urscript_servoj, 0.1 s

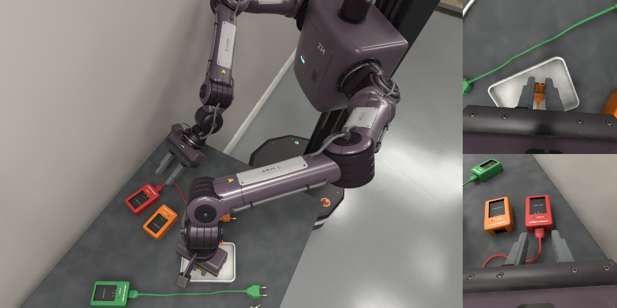R joints 107 -9 -122 74 -32 -23 -32, 641 193 52, 73 38 -57, 46 -89 0, 37. L joints 115 43 -134 59 -72 22 -31, 600 471 37, 9 9 -99, 71 -71 0, 15. Torso joints 577. Camera 617 667 854, -19 -52 -83, -96 27 5
servoj([1.8651, -0.1537, -2.1255, 1.2929, -0.5583, -0.3943, -0.5588]) # right
rq_move(169) # right
servoj([2.0104, 0.7592, -2.3449, 1.0231, -1.2617, 0.3908, -0.5496]) # left
rq_move(220) # left
set_torso([0.577])

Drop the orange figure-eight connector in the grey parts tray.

servoj([1.8651, -0.1534, -2.1259, 1.2946, -0.5577, -0.3959, -0.5585]) # right
servoj([2.0037, 0.7657, -2.3353, 1.0295, -1.2602, 0.3796, -0.5478]) # left
rq_move(169) # left
